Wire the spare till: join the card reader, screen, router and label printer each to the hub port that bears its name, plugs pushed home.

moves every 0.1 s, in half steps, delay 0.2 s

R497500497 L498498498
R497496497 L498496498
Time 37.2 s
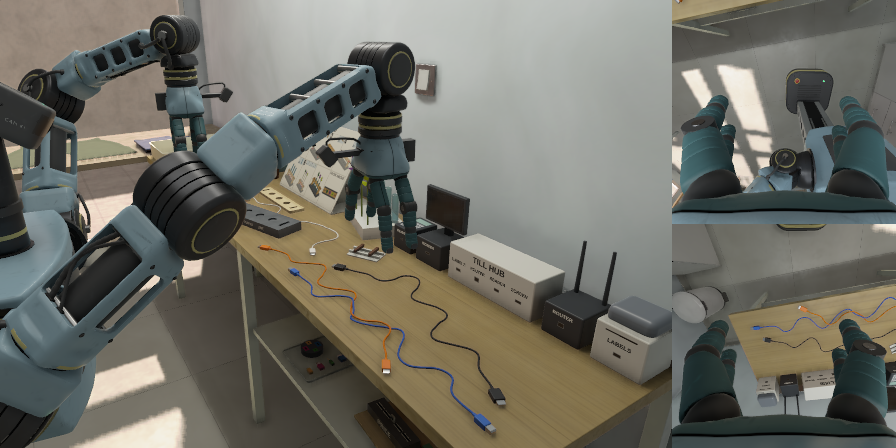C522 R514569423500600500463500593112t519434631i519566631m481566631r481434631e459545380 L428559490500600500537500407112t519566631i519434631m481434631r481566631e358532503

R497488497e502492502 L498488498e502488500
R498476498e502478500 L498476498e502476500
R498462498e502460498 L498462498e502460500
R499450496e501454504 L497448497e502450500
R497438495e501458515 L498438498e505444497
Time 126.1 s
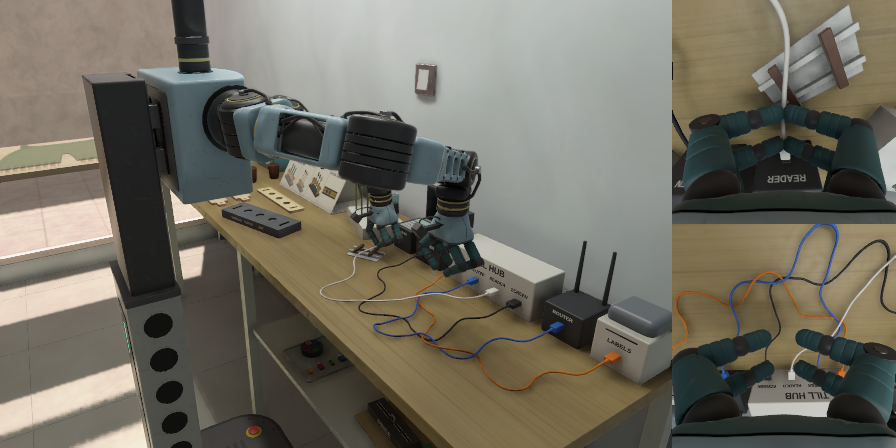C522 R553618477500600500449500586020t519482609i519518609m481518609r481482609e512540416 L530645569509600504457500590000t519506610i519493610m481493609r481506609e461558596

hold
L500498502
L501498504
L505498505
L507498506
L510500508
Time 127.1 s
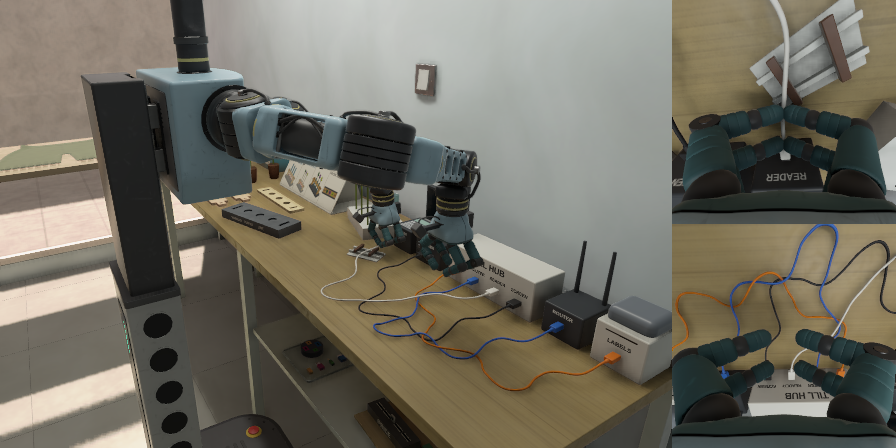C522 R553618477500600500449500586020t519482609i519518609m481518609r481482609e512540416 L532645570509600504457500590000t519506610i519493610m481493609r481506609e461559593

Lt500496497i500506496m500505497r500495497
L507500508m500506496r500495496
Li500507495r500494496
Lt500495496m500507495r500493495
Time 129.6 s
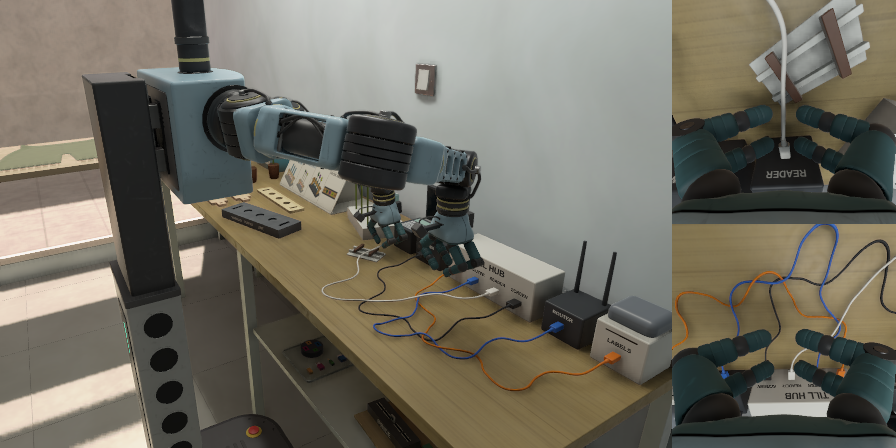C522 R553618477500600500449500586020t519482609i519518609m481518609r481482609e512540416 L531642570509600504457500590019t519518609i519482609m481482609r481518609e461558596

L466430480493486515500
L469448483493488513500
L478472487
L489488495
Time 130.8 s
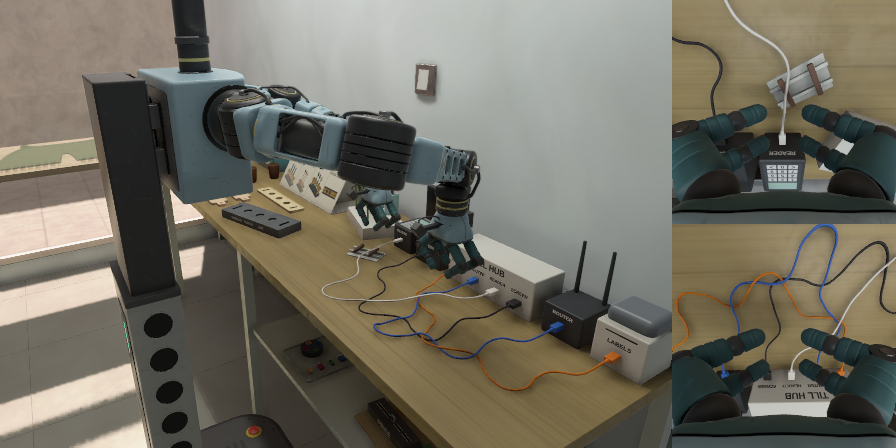C522 R552617476500600500449500586053t519465620i519534619m481534619r481466619e511540416 L521628564500600500449500586051t519534619i519467618m481467618r481533618e459550602

R483482494 L435456477
R483482492m500502501 L434454475i500497502
R485482493 L434456475
R487486495 L436456475
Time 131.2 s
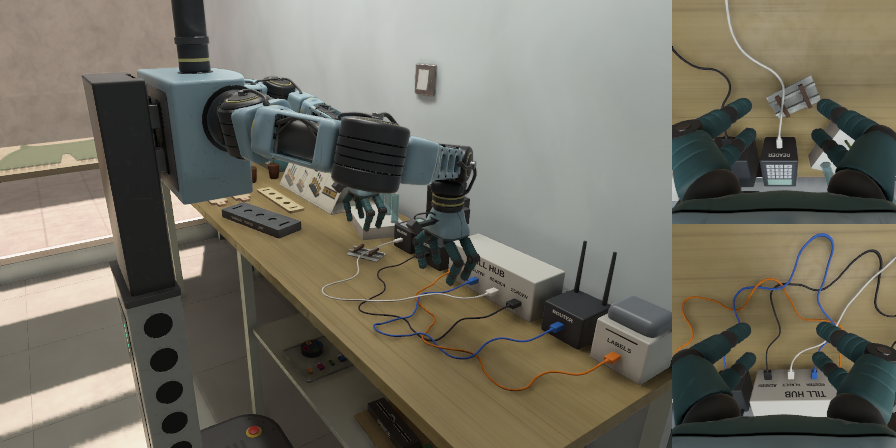C522 R550614475500600500449500586065t519459625i519540625m481540625r481460625e509540413 L512621561501600500449500586065t519541624i519460624m481460624r481540624e455545609

R488490497 L441458479e483472521
L452466483
L466476488
L479488493
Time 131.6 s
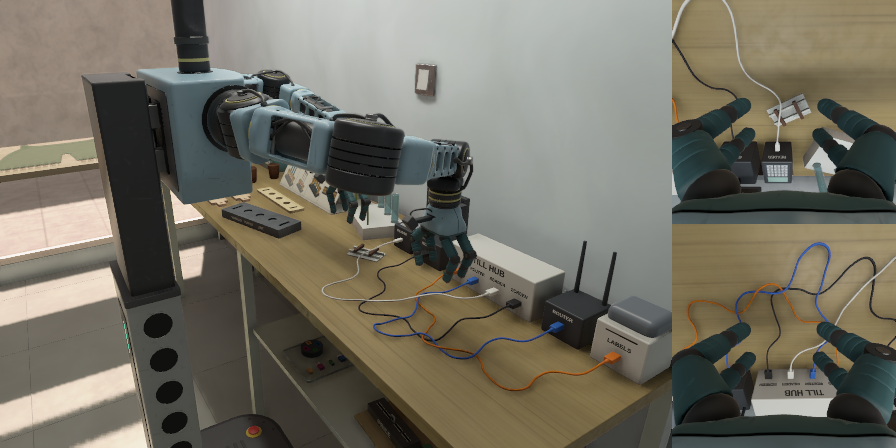C522 R548613474500600500449500586065t519459625i519540625m481541624r481459625e507540412 L502614557501600500449500586065t519541625i519459625m481459625r481541625e452541613

hold
hold
R498498500
hold
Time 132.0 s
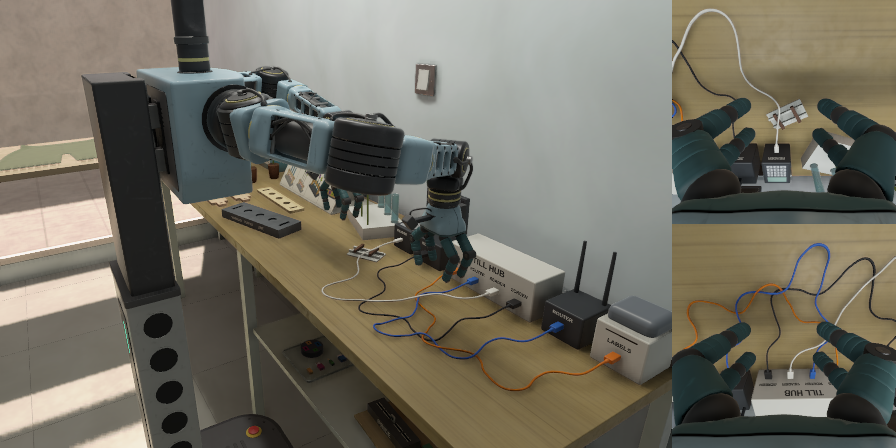C522 R548613474500600500449500586065t519459625i519540625m481541624r481459625e507540412 L500613556500600500449500586065t519541625i519459625m481459625r481541625e451540613

hold
hold
hold
hold
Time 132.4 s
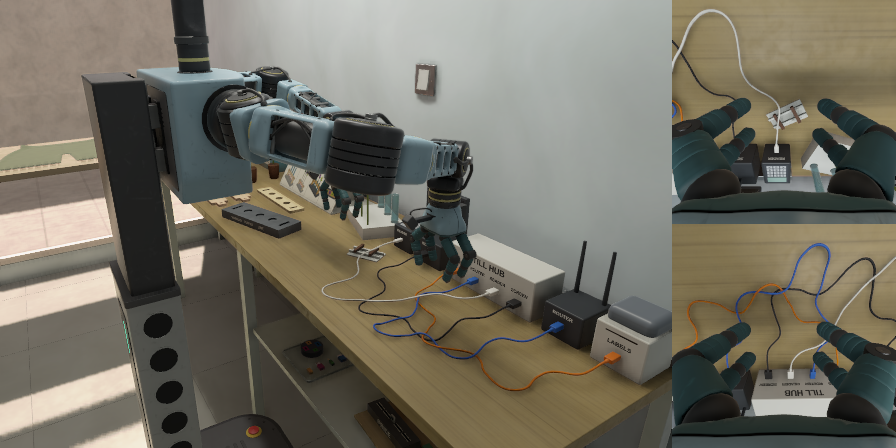C522 R548613474500600500449500586065t519459625i519540625m481541624r481459625e507540412 L500613556500600500449500586065t519541625i519459625m481459625r481541625e451540613

hold
hold
hold
hold
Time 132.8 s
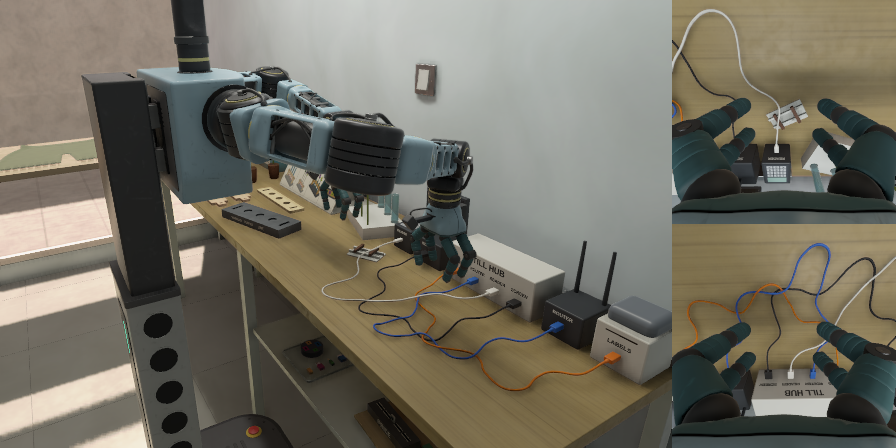C522 R548613474500600500449500586065t519459625i519540625m481541624r481459625e507540412 L500613556500600500449500586065t519541625i519459625m481459625r481541625e451540613

done
